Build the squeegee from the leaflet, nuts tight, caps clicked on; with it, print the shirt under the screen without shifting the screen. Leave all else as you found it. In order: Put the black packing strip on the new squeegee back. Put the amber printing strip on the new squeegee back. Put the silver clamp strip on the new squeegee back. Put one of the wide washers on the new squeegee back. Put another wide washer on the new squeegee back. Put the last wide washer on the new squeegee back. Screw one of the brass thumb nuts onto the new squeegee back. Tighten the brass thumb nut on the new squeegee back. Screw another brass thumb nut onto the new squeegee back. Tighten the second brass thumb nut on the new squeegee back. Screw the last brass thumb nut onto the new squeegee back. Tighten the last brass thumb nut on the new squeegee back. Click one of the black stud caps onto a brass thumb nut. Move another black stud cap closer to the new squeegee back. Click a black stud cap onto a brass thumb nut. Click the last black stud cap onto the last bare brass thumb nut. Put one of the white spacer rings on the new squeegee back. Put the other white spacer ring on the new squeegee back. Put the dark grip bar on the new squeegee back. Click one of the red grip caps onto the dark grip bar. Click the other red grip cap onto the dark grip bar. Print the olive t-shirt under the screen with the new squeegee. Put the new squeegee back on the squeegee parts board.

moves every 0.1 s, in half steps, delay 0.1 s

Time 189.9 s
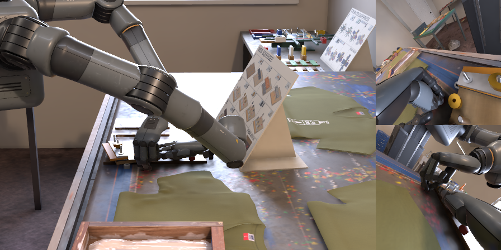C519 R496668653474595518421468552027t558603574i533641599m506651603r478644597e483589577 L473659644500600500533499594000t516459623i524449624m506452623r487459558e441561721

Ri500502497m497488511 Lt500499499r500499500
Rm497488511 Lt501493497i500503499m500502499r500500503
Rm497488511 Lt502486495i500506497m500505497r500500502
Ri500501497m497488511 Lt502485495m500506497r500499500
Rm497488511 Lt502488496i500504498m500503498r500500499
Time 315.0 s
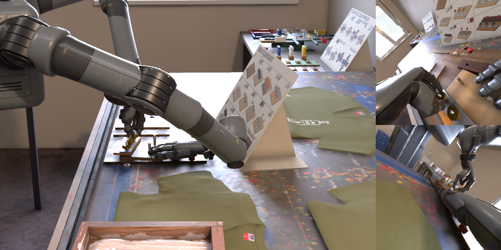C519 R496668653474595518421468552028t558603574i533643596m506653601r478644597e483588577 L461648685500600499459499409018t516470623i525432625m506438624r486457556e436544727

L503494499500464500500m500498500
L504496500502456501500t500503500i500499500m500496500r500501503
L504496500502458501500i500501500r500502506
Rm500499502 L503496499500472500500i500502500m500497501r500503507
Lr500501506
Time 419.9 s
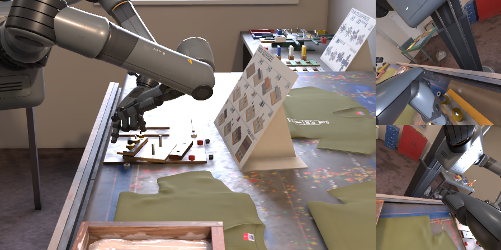C519 R482615581497600504421496561028t558603574i533643596m506653601r478645597e437540524 L462643664500600501555500584069t516513622i529396624m506457578r487460566e431547736

L503496499t500495502i499506501
L506492501500498500500t500490502i499511501
L520476502499492502500t500488501i499510500
L540456502499484502500t500489501i499507499
L564444504501474503500i499507499
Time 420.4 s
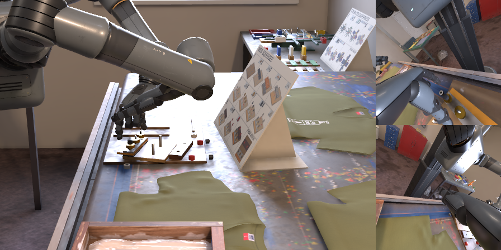C519 R482615581497600504421496561028t558603574i533643596m506653601r478645597e437540524 L466637664499600500550500587052t517501625i528408625m506457575r487460566e430545736

L587448504501464503500t500496499i499511500
L605462505500458504500t500497498i499511500
L615482507502454505500t500493499i499511500
L620496507502452505500t500490500i499512500e534518459
L622504506503450504500t500489500i499512500
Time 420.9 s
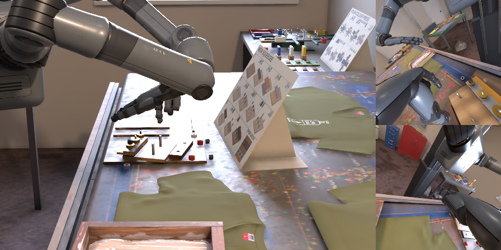C519 R482615581497600503421496561028t558603574i533643596m506653601r478645597e437540524 L494629665494600500513501599034t517491624i526425625m506457575r487460566e435546729

L613512506503452504500t500490500i499506500
L598528504503460504500t500492500i499506500
L580550503504468502500t500491500
L563570503504474500500t500490500
L548578504504480500500t500492498i499510497m500500499
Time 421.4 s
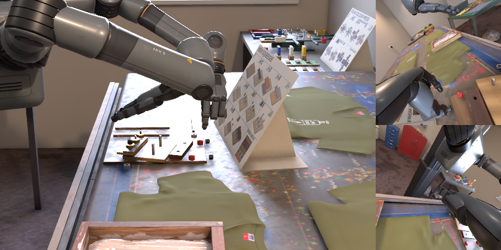C519 R482615581497600503421496561028t558603574i533643596m506653601r478645597e437540524 L518638666490599499479498598015t517477624i525434625m506457575r487460566e444560715

L537574502503484499500t500499500i500501500m500499500
L527558501501488498500t500499500i500501500
L515534502501492498500t501489498i499508497m500500498r500500499
L504516500t500498500i500497500m500501500r500500501
hold
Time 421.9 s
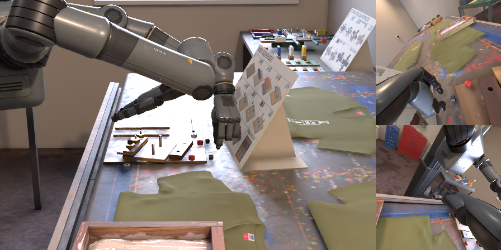C519 R482615581497600504421496561028t558603574i533643596m506653601r478645597e437540524 L525650666489599499469498595002t517468622i524443623m506456574r487460566e445574708

L500502500m500500501r500500501
hold
hold
hold
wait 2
L494506499
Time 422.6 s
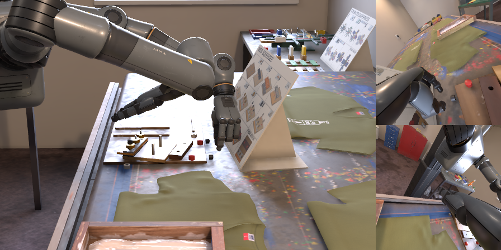C519 R482615581497600504421496561028t558603574i533643596m506653601r478645597e437540524 L525651666490599499470497595010t517472623i525435625m506456575r487460567e445574708

L488512500500502500500
L481522501500504500500
L478528499500504500500
L481528497
L491522500
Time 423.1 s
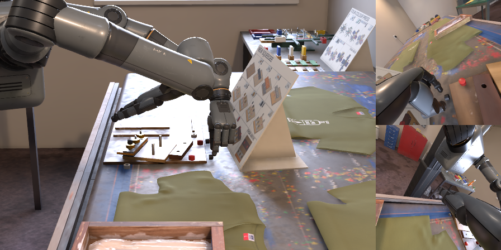C519 R482615581497600504421496561028t558603574i533643596m506653601r478645597e437540524 L521656666490599500472497596010t517472623i525435625m506456575r487460567e444574710

L497516501
L498510499t500497500i500502500
L498504499t500495500i500504500
hold
Lt500496500i499504500
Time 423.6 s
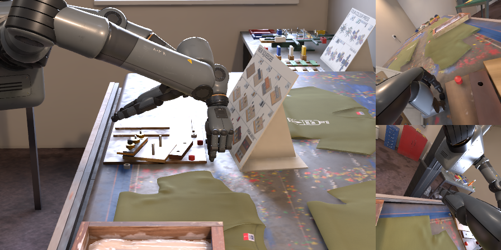C519 R482615581497600504421496561028t558603574i533643596m506653601r478645597e437540524 L520658666490599500472498596006t517469623i525436625m506456575r487460567e444576710

Lt500497500i499505500
Lt500497500i499506500
Lt500496500i499507499
Lt501500500i499504499
Lt501496499i500507498m500500499r500500499
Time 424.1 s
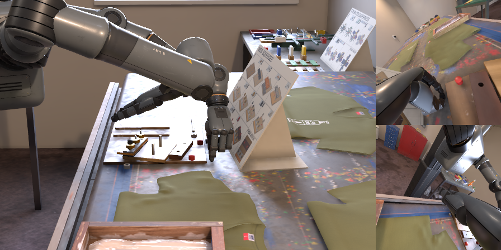C519 R482615581497600504421496561028t558603574i533643596m506653601r478645597e437540524 L520658665490599499472498596001t516466624i525439626m506456575r487460567e444576710

Lt501493498i499509497m500500497r500500497
hold
Lt501493498i499510497m500500497r500500497
Lm500500497r500500497
Lm500500497r500500497
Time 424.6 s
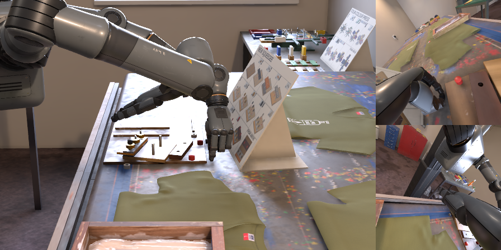C519 R482615581497600504421496561028t558603574i533643596m506653601r478645597e437540524 L520658665490599499472498596000t516465623i525440625m506456571r487460564e444576710

Lm500500497r500500497
Lt501495499i499507498
Lt501498499i500502499m500500501r500500501
Lt500501500i500499500
Lt500501500i500499500
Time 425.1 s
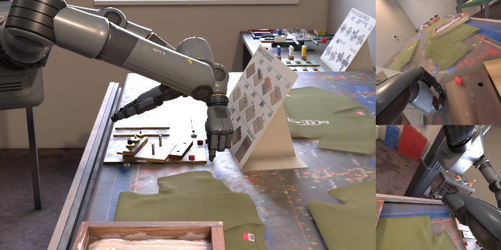C519 R482615581497600504421496561028t558603574i533643596m506653601r478645597e437540524 L520658665490599499472498596001t516466623i525440626m506456569r487460561e444576710

Lt500502500i500498500
Lt500502500i500497500
Lt500505500i500495500m500500501r500500501
Lt501504500m500500503r500500503
Lm500500504r500500503
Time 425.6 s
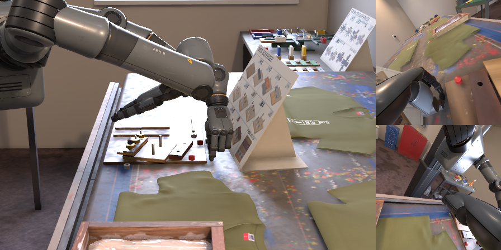C519 R482615581497600504421496561028t558603574i533643596m506653601r478645597e437540524 L520658666490599500472498596006t516470623i525438625m506456570r487460563e444576710

Li501496500r500500503
Li500496500m500500502r500500502
Li500496500
Li500496501m500500501
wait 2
L499502502492500498500
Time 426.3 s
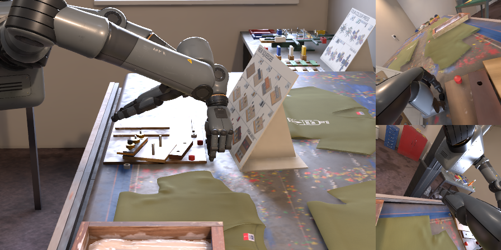C519 R482615581497600504421496561028t558603574i533643596m506653601r478645597e437540524 L520658666490599500472497596009t517471623i525436624m506456575r487460566e444576710

L501502503486500497500t500498500i500499501
L500502504t500496500i500504500
hold
Lt500496500i500506500
Lt500495500i500505500
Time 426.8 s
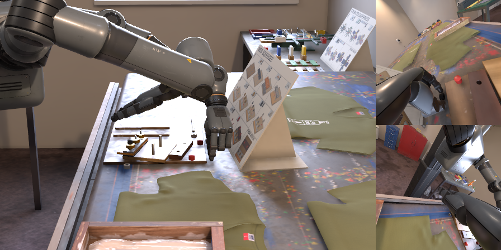C519 R482615581497600503421496561028t558603574i533643596m506653601r478645597e437540524 L520658666491599494472504596006t517470624i525438625m506456575r487460566e443577712

Li500505500
L501504498498500499500t500494500i500506500
Lt500496499i500502499
Lt500492498i499506498m500500498r500500499
L500506500m500500497r500500497
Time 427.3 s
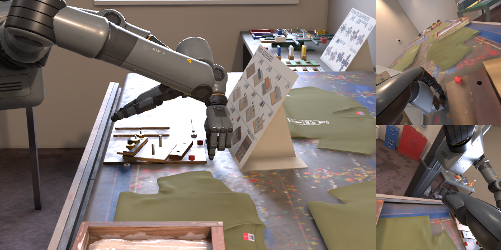C519 R482615581497600504421496561028t558603574i533643596m506653601r478645597e437540524 L520658666492599493472504596003t517469625i524442625m506456575r487460566e443577713

Lt500491497i499506498
Lt500491498m500500497r500500497
Lm500500497r500500497
Lm500500497
hold
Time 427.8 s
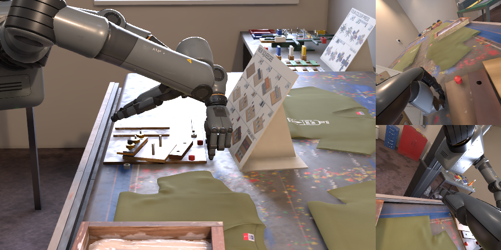C519 R482615581497600504421496561028t558603574i533643596m506653601r478645597e437540524 L520658666492599493472504596002t517468624i524443625m506456570r487460562e443577713

Lt501494499i500504499m500500498r500499499
Lt500498500i500502500m500500501r500499500
Lt500501500i500499500r500500501
Lt500502500
Lt500502500i500498500
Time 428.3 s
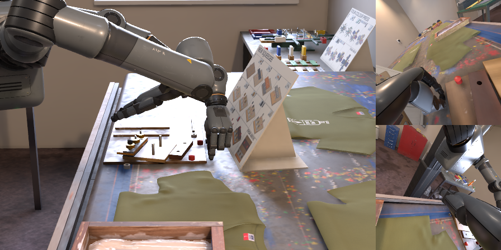C519 R482615581497600504421496561028t558603574i533643596m506653601r478645597e437540524 L520658666492599493472504596004t517469624i525441625m506456570r487459562e443577713

Lt500503500i500498500
Lt500505500i501495500m500500501r500500501
Lt500505499m500500503r500500503
Lm500500504r500500504
hold
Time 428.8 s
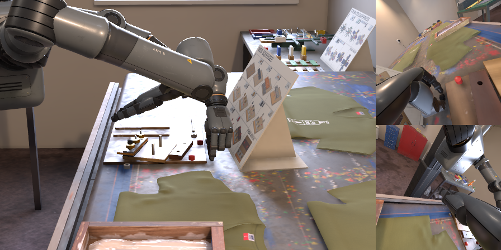C519 R482615581497600504421496561028t558603574i533643596m506653601r478645597e437540524 L520658666492599493472504596008t517471623i525436625m506456572r487460564e443578713

Lm500500502r500500502
hold
Lm500500501
L499504502t500504501
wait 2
Lt500499501i500504499
Lt500498501
Lt500497501i500503500
Lt500501500i500501500
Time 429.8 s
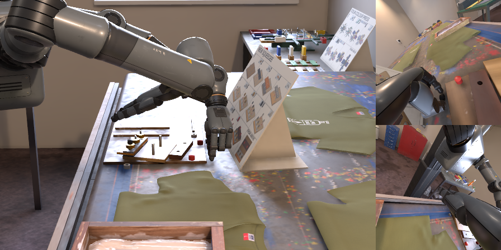C519 R482615581497600504421496561028t558603574i533643596m506653601r478645597e437540524 L520658666492599493472504596005t517470623i525439625m506456575r487460566e443578713

Lt500496499i499505499m500500499r500500499
Lt500491498i499510497m500500497r500500497
Lt501490498i499510497
Lm500500497r500500497
Li499506498m500500497r500500497
